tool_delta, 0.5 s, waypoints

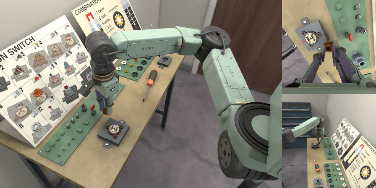R -100 556 487, -1 100 1, -68 -1 74, 17. Base. Camera 1457, 2 71 71, 100 -4 0

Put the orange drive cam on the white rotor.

R517441513501500525483 B500500500
